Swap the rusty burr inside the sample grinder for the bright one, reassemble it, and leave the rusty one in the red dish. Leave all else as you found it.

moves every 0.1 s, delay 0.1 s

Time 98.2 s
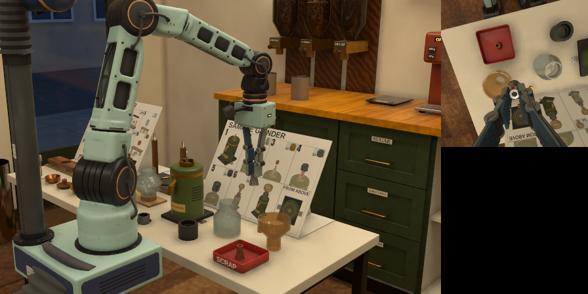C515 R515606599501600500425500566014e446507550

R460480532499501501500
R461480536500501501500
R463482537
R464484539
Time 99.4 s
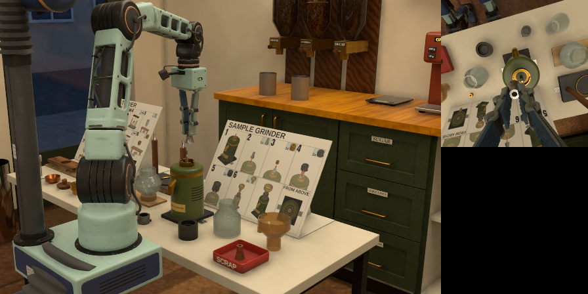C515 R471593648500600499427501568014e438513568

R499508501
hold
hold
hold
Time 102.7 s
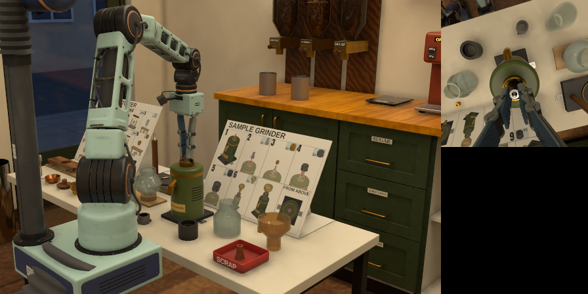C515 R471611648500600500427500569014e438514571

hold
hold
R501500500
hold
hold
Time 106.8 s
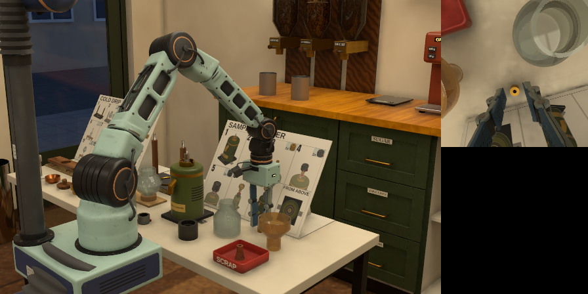C515 R526658620501600500430500572034e468531584

R500502500
R500500500
R500500500500500500474
R500500500
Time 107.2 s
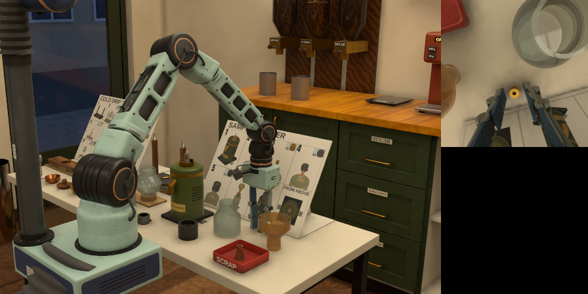C515 R526658620501600500430500572032e469531584

hold
hold
hold
hold
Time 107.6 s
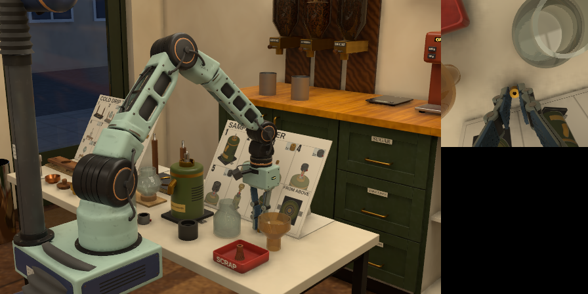C515 R526658620501600500430500572015e469531584

hold
hold
R500492500
R499482500500499500500
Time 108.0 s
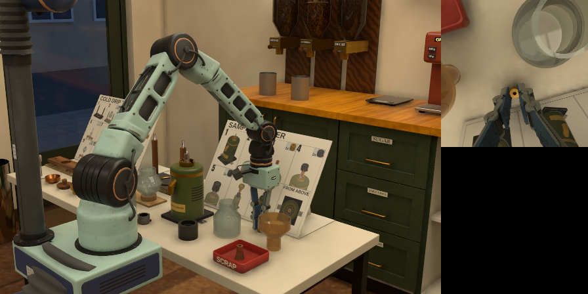C515 R526657620501600500430500572015e468531584

R498469501500491500500
R496460502500480500500
R493457504500468500500
R491459505499459500500
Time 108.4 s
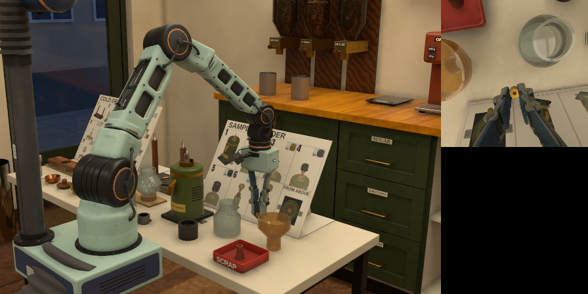C515 R524641620501600501413501549015e464523576

R488462507499455501500e491486483
R486463507499453501500
R483465509499453500500
R482466510500454500500
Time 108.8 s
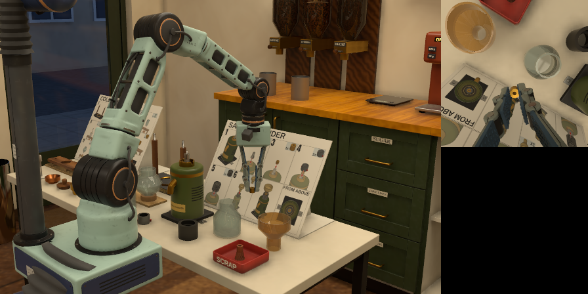C515 R518624624501600500402501481015e460517568

R479467511500453500500
R478469511499453500500
R476470513499453500500
R475472514500454501500
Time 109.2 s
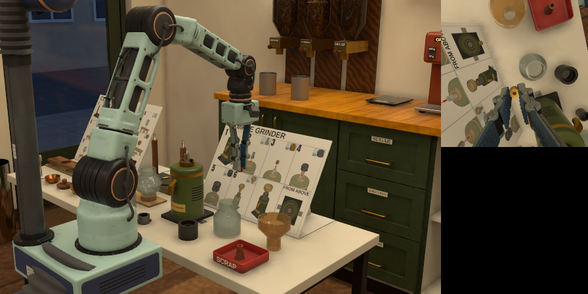C515 R509610629501600500439501421015e456513562

R473474514500454501500
R472475515500453500500
R470478516500453500500
R469480516499454500500
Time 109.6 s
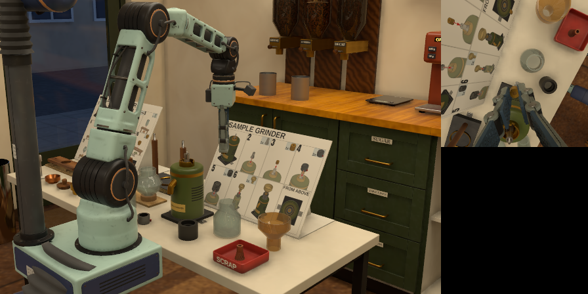C515 R496599635501600500506500400015e453512560

R468483517499453501500
R466486518500453501500
R465492518500454500500
R464497519500456500500
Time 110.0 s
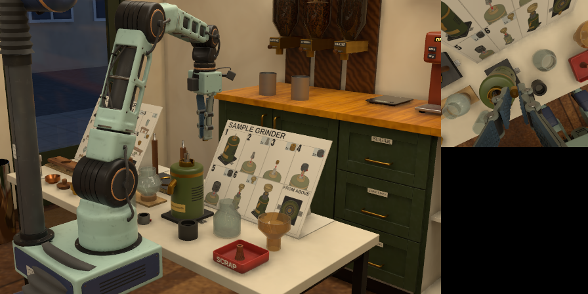C515 R481593643501600500569499428015e452512561

R468508517500466500500e495503509
R476518513500479501500e496503509
R486520507500490501500
R496516502500496500500
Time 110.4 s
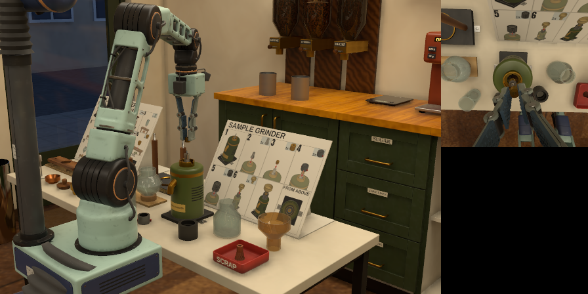C515 R471599649501600499591499458015e451513565

R500508500501499500500
hold
hold
hold
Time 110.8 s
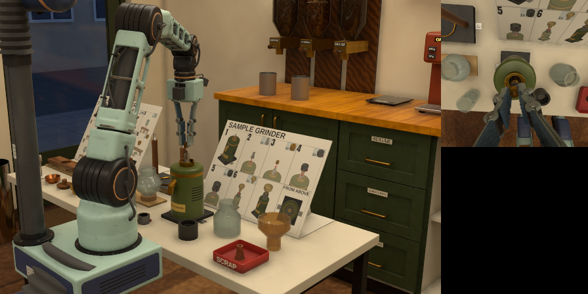C515 R471601649501600500591499458015e451513564

R500501499
R500502499
R501503500
R501503500
R500504500
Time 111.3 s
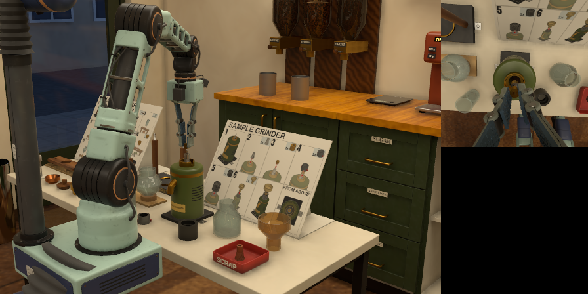C515 R471602648501600500591499458015e451513565

R500505500
R500506500
R500506500
R500505500
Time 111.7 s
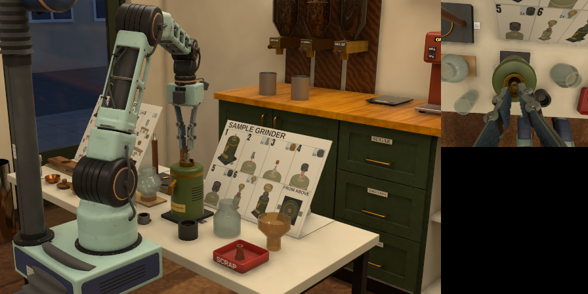C515 R471605648501600500591499458015e451513565

R500505500
R500506500
R500500500
hold
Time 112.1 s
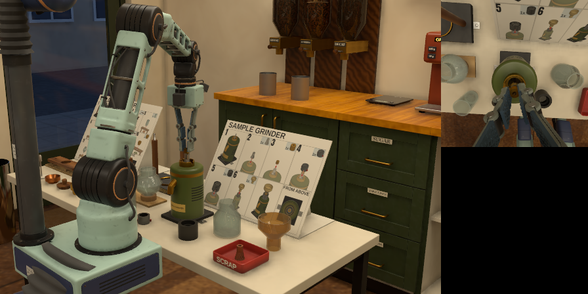C515 R471606648501600500591499458015e451513565

hold
hold
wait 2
R500500500500513500500
R500501500500527500500
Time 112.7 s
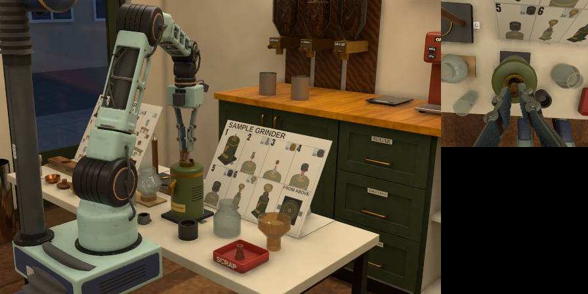C515 R471606648501600500590500456015e451513565

R500501500500539500500
R500501500500549500500
R500501500500554500500
R500501500500555500500
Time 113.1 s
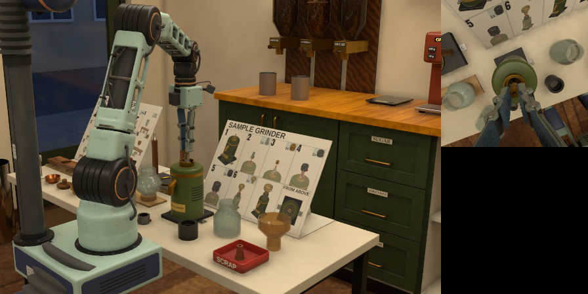C515 R471606648501600500546500411015e449513566

R500501500500555500500
R500501500501555500500
R500501500501555500500
R500501501500555500500
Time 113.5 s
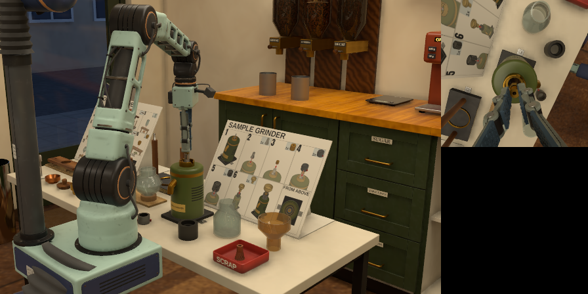C515 R471606648501600500465500406015e446513567

R500501501500555500500
R500501500501554500500
R500501500501554500500
R500501501500555500500e491501503
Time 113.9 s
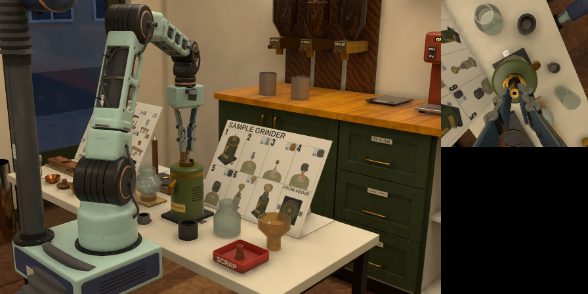C515 R471606648501600500407501463015e444513567

R501501501500555500500
R501501501500555500500
R501501500501555500500
R501501500501554500500
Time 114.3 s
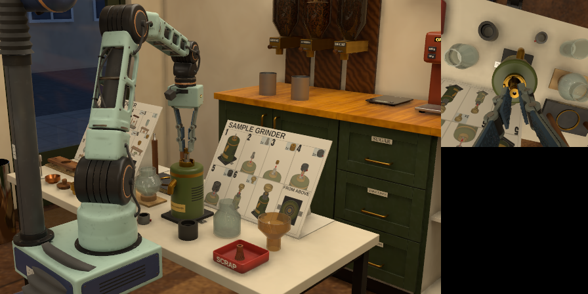C515 R471606648500600500410500544015e441513569

R501501500500554500500
R501501500500554500500
R501501500500555500500
R501501500500555500500
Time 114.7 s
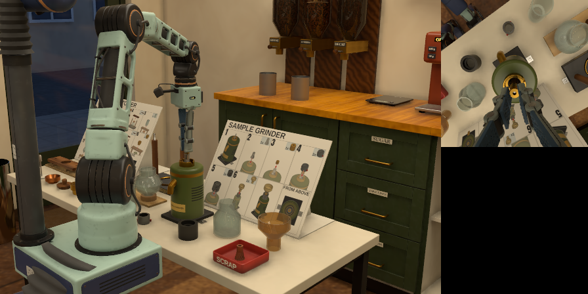C515 R471606648500600500471500596015e438514570

R501501500500555500500e489501504
R501501500500555500500
R501501500500555499500
R501501500500554499500
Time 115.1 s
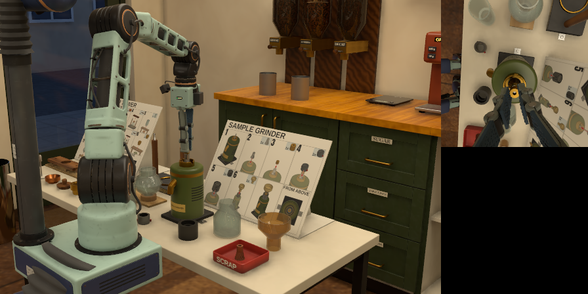C515 R471606648500600500551500586015e434514571

R501501500500555500500
R501501500500555500500
R500501500500555499500
R500501500500554499500
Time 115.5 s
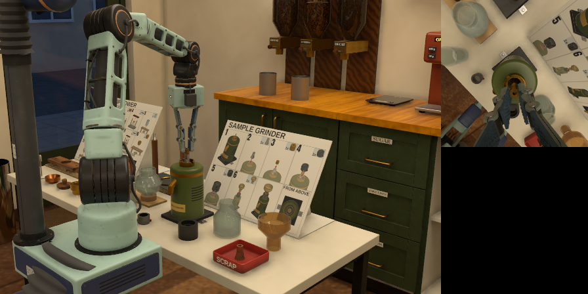C515 R471606648500600500598500520015e430515573

R500501500500544500500
R500501500500533500511
R500501500500518500500
hold
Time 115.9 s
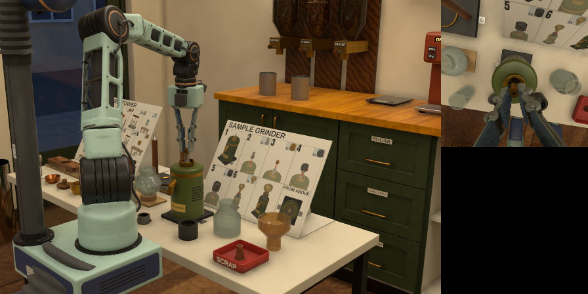C515 R471606648500600500592500461017e428516574

hold
R500500500500498500500
R500500500500488500500
R500500500500474500500
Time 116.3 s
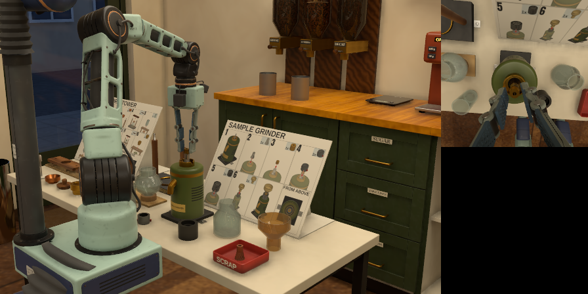C515 R471606648500600500593500463026e428516574

R500500500500460500500
R500500500500450500500
R500500500500446500500
R500500500500445500500e506498497
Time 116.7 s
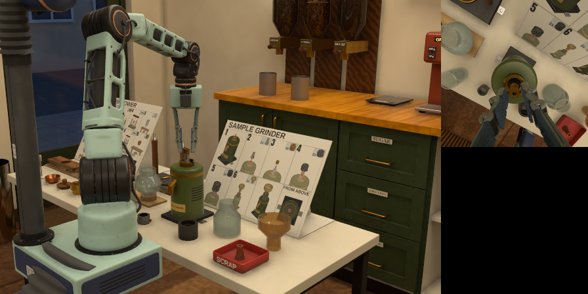C515 R471606648500600500597500526026e432515572

R500500500500445500500
R500500500500446500500
R500500500500446500500
R500500500500445500500
